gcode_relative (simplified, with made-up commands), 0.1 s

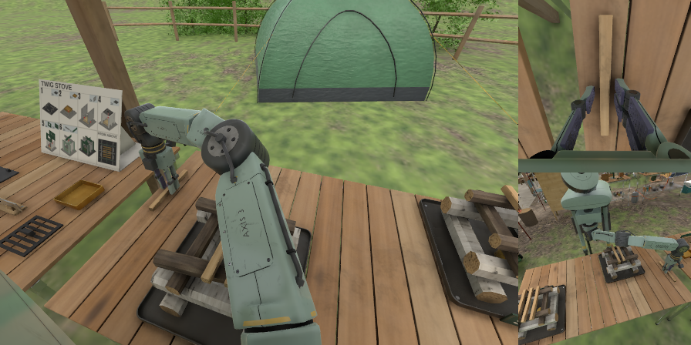R 551 583 26, 0 -1 -100, 21 -98 1, 33. Base. Camera 230 42 537, 67 38 -64, 49 -87 0

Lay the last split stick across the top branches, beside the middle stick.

G91 G1 X0.0 Y0.0 Z0.0 A0.0 B0.0 C0.0 S0.0
